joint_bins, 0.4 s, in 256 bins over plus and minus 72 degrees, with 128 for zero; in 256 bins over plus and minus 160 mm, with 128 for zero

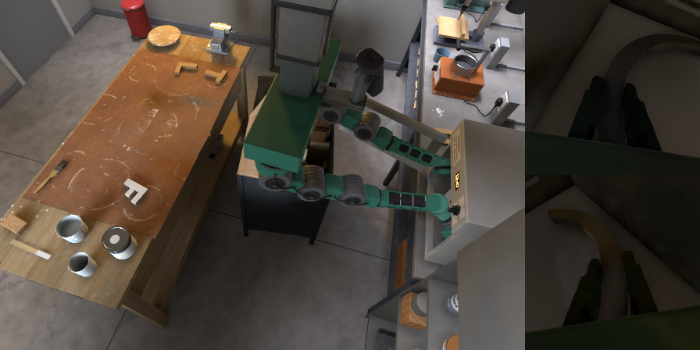R joints -17 58 4 20 110 50 58, 830 -119 136, 81 -34 -48, -39 -92 -2, 28. L joints -6 54 8 21 140 30 30, 866 204 136, 87 14 -48, 17 -99 1, 27. Torso joints 350. Base. Camera 167 -847 1428, -18 51 -84, 94 33 0

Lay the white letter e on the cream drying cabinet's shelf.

128 134 120 126 125 125 134 0 128 131 123 127 125 125 133 0 128 128 128 128
